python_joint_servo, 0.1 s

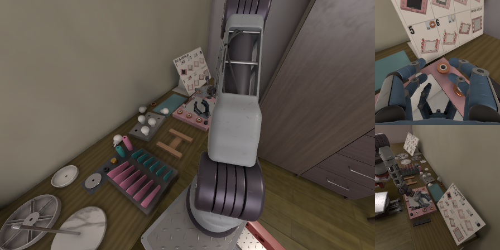R joints 56 48 109 136 43 -72, 805 -524 86, 81 -35 -47, -39 -92 1, 46, tips 18 -31 147, 18 31 147, -18 31 147, -18 -31 147. Torso joints 318. Base. Camera 296 132 571, 49 -50 -72, -71 -70 0
arm.servo_j([0.981, 0.831, 1.905, 2.370, 0.757, -1.264])
arm.gripper.move(0.046)
arm.move_thumb(0.018, -0.031, 0.147)
arm.move_index(0.018, 0.031, 0.147)
arm.move_middle(-0.018, 0.031, 0.147)
arm.move_ring(-0.018, -0.031, 0.147)
torso.move(0.318)
base.move(0.000, 0.000, 0.000)

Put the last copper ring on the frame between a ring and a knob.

arm.servo_j([0.895, 0.805, 1.920, 2.334, 0.710, -1.245])
arm.move_ring(-0.018, -0.030, 0.147)
